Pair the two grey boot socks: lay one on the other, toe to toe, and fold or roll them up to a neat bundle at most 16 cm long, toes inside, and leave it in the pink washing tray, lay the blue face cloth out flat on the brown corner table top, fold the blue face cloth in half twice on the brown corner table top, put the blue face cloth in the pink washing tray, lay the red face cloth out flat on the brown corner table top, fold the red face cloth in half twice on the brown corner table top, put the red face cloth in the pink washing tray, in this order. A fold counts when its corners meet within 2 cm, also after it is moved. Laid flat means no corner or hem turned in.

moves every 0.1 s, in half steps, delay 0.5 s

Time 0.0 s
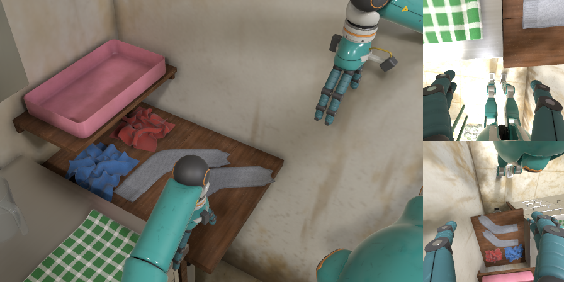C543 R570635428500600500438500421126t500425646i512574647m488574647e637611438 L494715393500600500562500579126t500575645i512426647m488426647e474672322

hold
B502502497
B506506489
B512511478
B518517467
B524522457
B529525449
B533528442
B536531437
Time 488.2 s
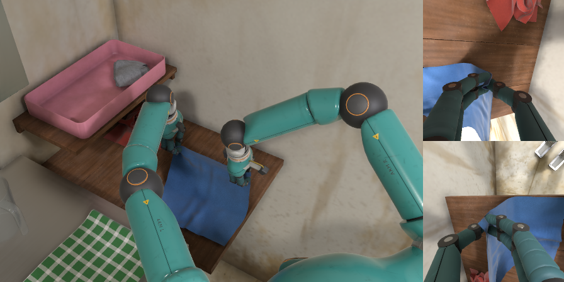C543 R528726453515595527451531418000t500483643i512494644m488495645e579632417 L480725486516595526550469581000t500495643i512486646m488485645e467673396

R478536451504500498500 L475536450503500496500e439512451
R479540452504500498500 L476538451
R480542454504500498500 L475540450504500498500
R481542456 L477540453504500498500
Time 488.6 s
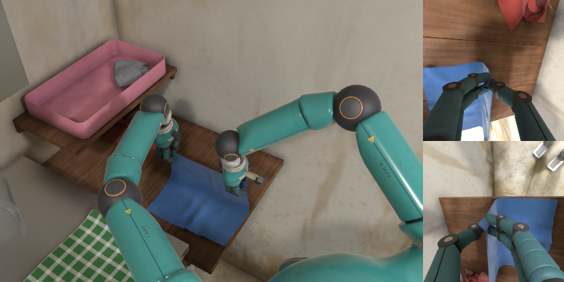C543 R523730444516595527452531418000t500483643i512494644m488495645e574632414 L476730477516595528549468581000t500495643i512486646m488485645e452676387

R480544459502502499500 L476542456
R480544463 L477540462502500499500
R482542467502500499500 L480538467
R486532474 L484530475
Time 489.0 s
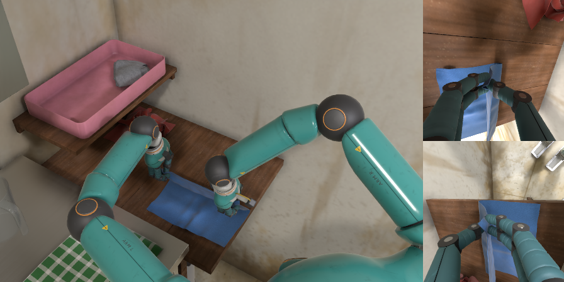C543 R519737435518594530452534419000t500483643i512494644m488495645e567634411 L471737468517594529548466581000t500495643i512486646m488485645e443678379

R491524480 L490522481
R497512490 L494510489
R499504498
hold
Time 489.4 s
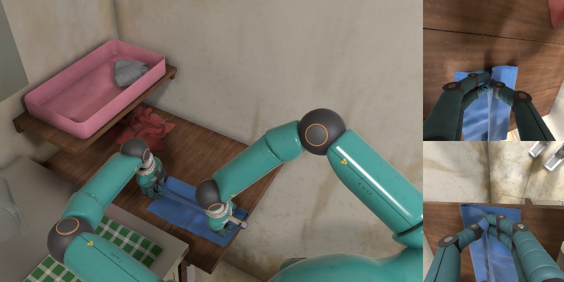C543 R514747426519593531452536420000t500483643i512494644m488495645e558640407 L466746458518593531547464580000t500495643i512486646m488485645e435682370

hold
R501500497m500494496 L501500497t500492495
R502500495t500504498i500504500m500503499 L500500496t500502499i500502499m500503499
R500498491t500494501i500521503m500520502 L497500495t500520503i500492501m500493501
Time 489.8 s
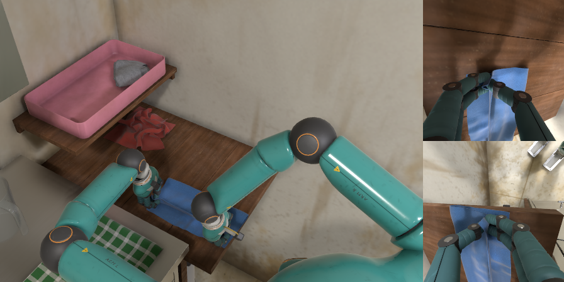C543 R513751423519593531452536420000t500483643i512494644m488495645e554644404 L464750455518593531547464580000t500495643i512486646m488485645e432684366

R497498490t500488502i500528503m500527502 L496498493t500530503i500485501m500486501
R495498491t500486503i500524502 L496498493t500528502i500484501m500485501
R494496494i500520501m500520501 L496498493499502498500t500520501i500490501m500490501
R494496494 L495496491i500496500
R495498491t500499500 L495496491500500500500
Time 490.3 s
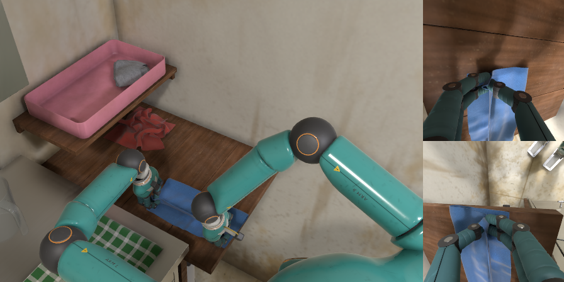C543 R513751422519593531452536420000t500484643i512496644m488497644e554644404 L464750454518593531547464580000t500497642i512487645m488486645e432683365

R495498491i500505500m500506500 L497498490
R496498493i500504500 L495500491
R496498493m500504500 L494498494
R496498493i500502500 L496498493
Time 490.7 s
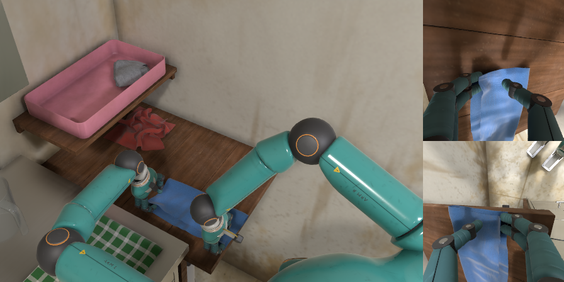C543 R512751421519593531452536420034t500471646i512522646m488521646e554644403 L464749453519593531548464580036t500526645i512472647m488472646e431683364

Ri500501500 L497498495
R499500498i500499500m500500501
Rm500499500
hold
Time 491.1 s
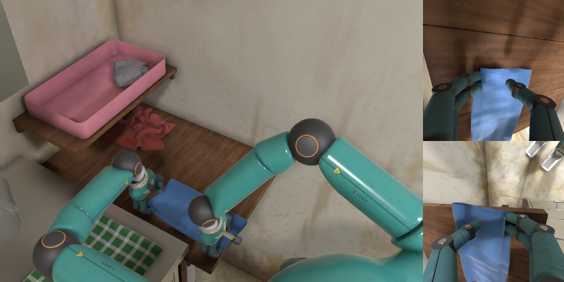C543 R511750419519593531452536420042t500470646i512529647m488529646e553643403 L462749451519593531548464580042t500530646i512471647m488471647e430682362

Rm500499500
hold
hold
R499472498t500502500i500499500m500499500 L503474496500498500500t500497500i500502500m500502500
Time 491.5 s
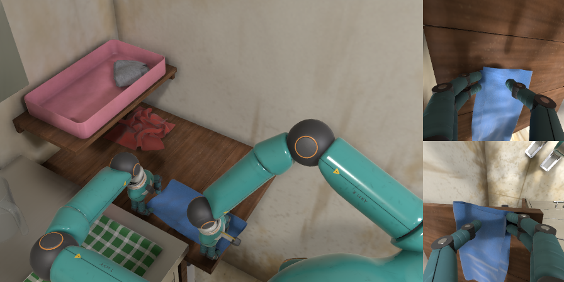C543 R510750418519593531452536420043t500470646i512529647m488530647e552643402 L462748450519593531548464580042t500530646i512471647m488471647e429682361

R500448500500494500500t500506498i500496499m500496499e518458495 L508448489501496502500t500494498i500504499m500505499
R509454509499478507500t500503500i500498500m500498500e529448503 L519452481499482507500t500497500i500502500m500502500
R519476519499462512500t500506498i500496499m500495499 L531472474499468514500t500501500
R523484526500454513500t500498501i500500501m500500501 L539480475498462517500
R525490525499452514500 L540486474498460517500t500501500
R523486526499452514500 L539484475500460516500
R522488524499454514500 L538484473500460516500
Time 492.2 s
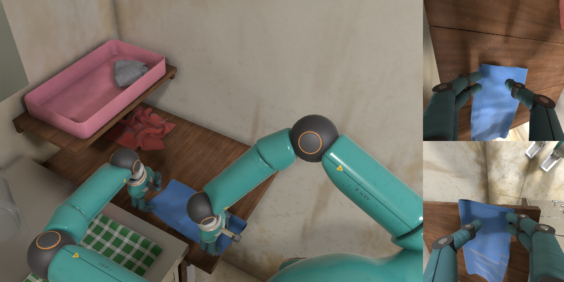C543 R510744418518593532454536419039t500472645i512528646m488528646e554639401 L462743449518593532547464581038t500528645i512473646m488473647e428679360

R522488524500454513500e574490544 L539486472498460517500
R523488526500452513500e581500550 L542486473499460514500
R524494523502452512500e579508546 L546492471504458512500
R522498520507454512500e579518546 L548498467507458510500
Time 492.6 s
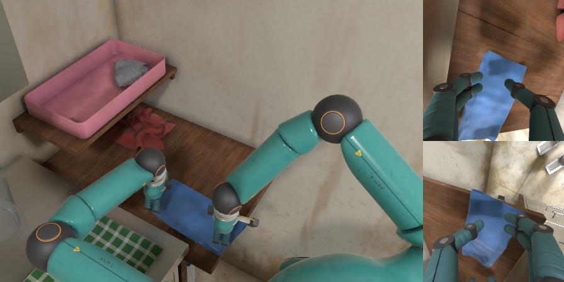C543 R514740423498594534479533408036t500474645i512527647m488526647e565629405 L470737443498594533528469591037t500528645i512473646m488473647e429674362

R522508515512456509500e565526540 L556512461515458503500
R518512513518458508500 L562518460525458500500
R517524507522464507500 L564532454528460497500e540522536
R515526503525468505500 L565536456530462493500e544504540
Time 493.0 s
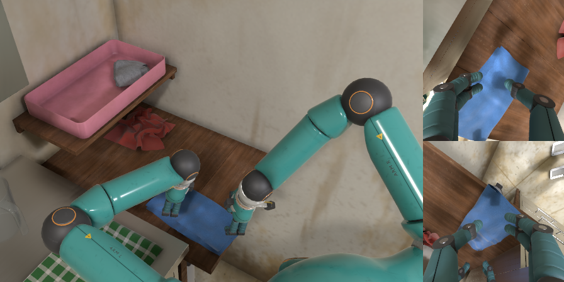C543 R519737428476593529510532406038t500472646i512527647m488527647e580626414 L478734437477593529503471596037t500528645i512473646m488473647e435673371

R514524501525468505500e544558535 L564534459534464491500e552498542
R513526500523470506500e555572539 L562536460534466491500e561504547
R513522502521474505500e553568531 L556530465529470491500e567502544
R512520501518478504500e544558522 L546528468523474492500e566502539
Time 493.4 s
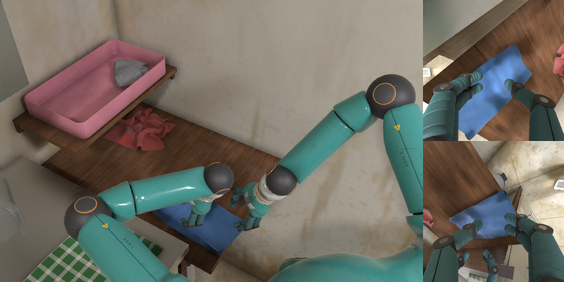C543 R524738431461588526538542418038t500472646i512527647m488527647e595631423 L490736429464588530475459588037t500528645i512473646m488473647e443678379

R507514501515484503500e533542514 L535520477518480495500e559500530
R506512499510488501500e524534510 L526516481514486497500e544510519
R503506501505492502500 L515508490508492498500
hold
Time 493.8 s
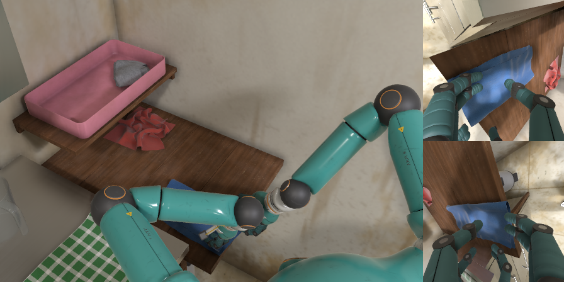C543 R527744432451581531554557438038t500472646i512527647m488527647e605643430 L504743419459581542451442565037t500528645i512473646m488473647e455678389

hold
R500500500
R500502500 L500502500
R501512502 L500512500500498500500
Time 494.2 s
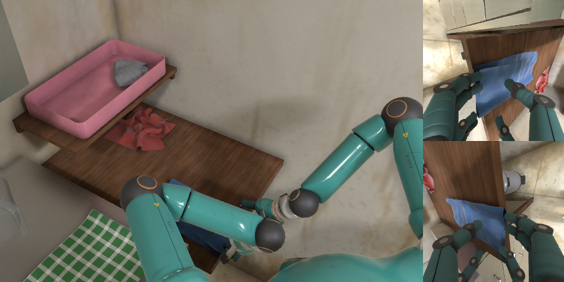C543 R529748432445577533561564453038t500472646i512527647m488527647e612653434 L512748414456576547440436547037t500528645i512473646m488473647e467680396

R499524503500498500500e506530506 L502524499500496500500
R499530503e511544508 L502530499500496500500
R499530503500498500500e513548507 L502534499500496500500i500495502
R499526503500498500500e512540505 L500534500i500489504
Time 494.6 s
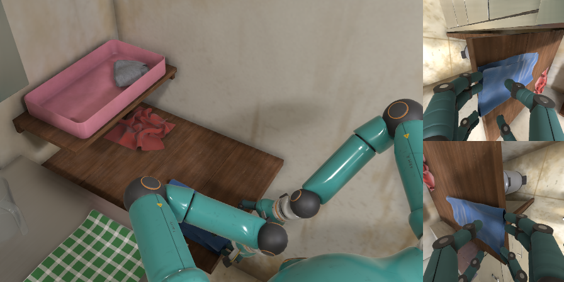C543 R529748432444576533561564454038t500472646i512527647m488527647e613654434 L513748414455576547439436546037t500528645i512473646m488473647e468680396

R497520504500498500500e511530503 L496532502500498500500i500484505
R497510504e505516502 L493524504500498500500i500478508
R499504503e503504501 Li500472510
Li500467511
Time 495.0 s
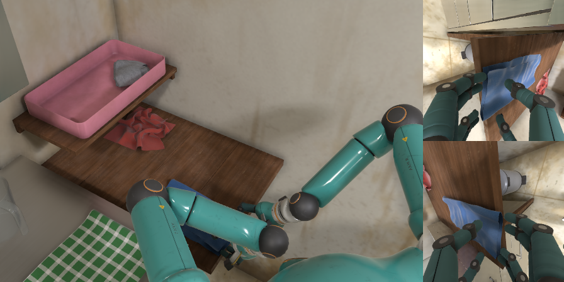C543 R529753432444576532562564455038t500472646i512527647m488527647e615662435 L514752413454576546438436545032t500528645i512484642m488473647e470684396

Li500463512
Li500459512
Li500456512
R497500504 L491518505i500452511
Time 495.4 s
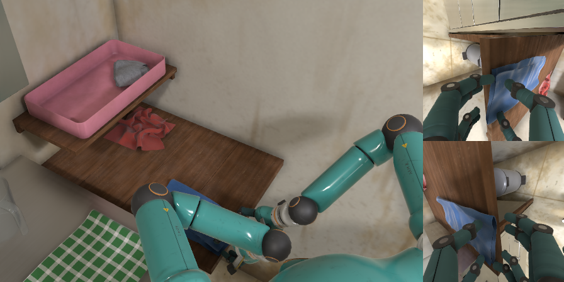C543 R529757432444576532562564456038t500472646i512527647m488527647e616666436 L515755412453576545437436544027t500528645i512494636m488473647e471686397

R496502505 Li500450510
Li500449509
Li500447508
Li500445507
Li500444507
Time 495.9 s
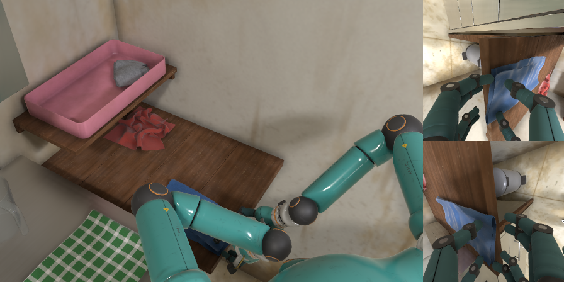C543 R529757432444576532562564456038t500472646i512527647m488527647e616666436 L515755413453576545437436544028t500528645i512492637m488473647e471686397

L493518504i500443506
R499502503 L493512504i500443505
R499504503 L495508503i500444505
R499504503 L496508500
hold
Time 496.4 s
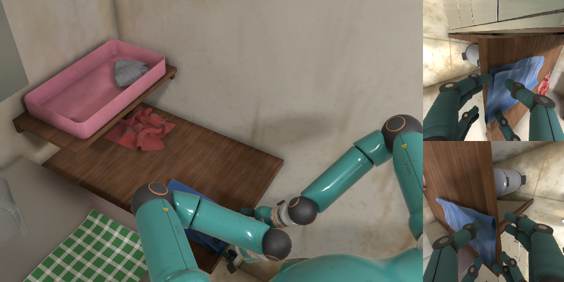C543 R529757432444576532562564456038t500472646i512527647m488527647e616667436 L514754413453576545438435544029t500528645i512490638m488473647e471686397

R498500501 L499514498
hold
hold
Li500453503
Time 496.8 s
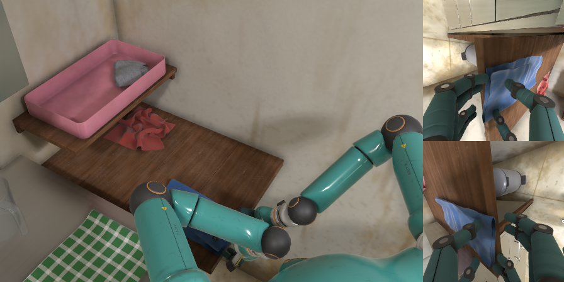C543 R529758432444576531562564455038t500472646i512527647m488527647e616667436 L514753413453576545438435544032t500528645i512483640m488473647e471685397

L501514497
R501504502 L501508497
L501506497
R500504500 L503508496i500452501
R500504500 L503510496i500454501
Li500456501
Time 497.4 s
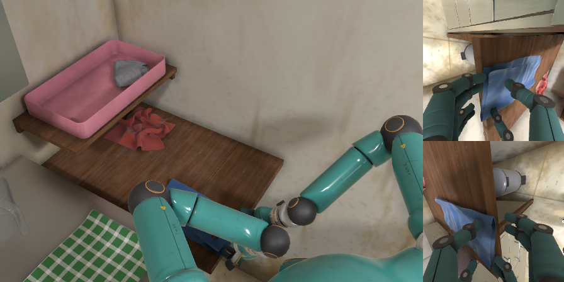C543 R529758433444576532562564455038t500472646i512527647m488527647e616667436 L513752413453576545438435544034t500528645i512480641m488473647e470684396

hold
hold
L504512495i500458500
R498504501 L504508495i500458501
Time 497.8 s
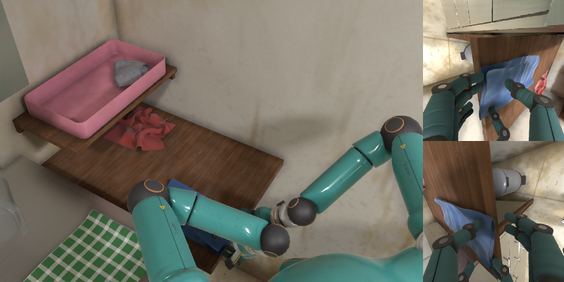C543 R529758433444576532562564456038t500472646i512527647m488527647e616668436 L513750414453576545438435543036t500528645i512476644m488473647e470683396

L504504498i500470500
Li500519501
Li500531502
R500504500 Li500531500
Rt500501499 Li500519499
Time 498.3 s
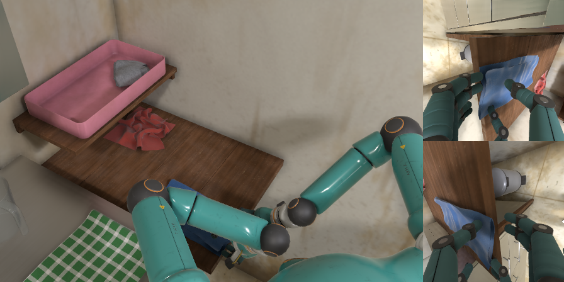C543 R529758433444576532562564456039t500472646i512527647m488527647e616668436 L513750413453576545437435544040t500528645i512468646m488473647e470683396

hold
Li500504499
hold
R500504500t500502500 L500504500
